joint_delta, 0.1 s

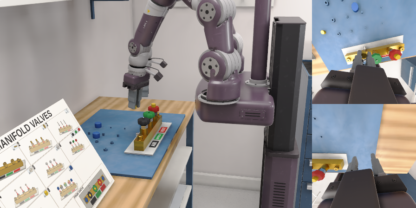R joints 10 22 31 98 0 29 -22, 425 -252 121, 0 0 -100, 21 -98 0, 41. L joints -25 6 40 102 -2 22 4, 387 38 158, 14 -5 -99, -40 -92 -1, 17. Torso joints 789. Base. Camera -32 1356 590, 23 -93 -30, -97 -24 -2

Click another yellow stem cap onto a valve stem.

R500500500500501499499500 L427474509531489489582484 B500500500
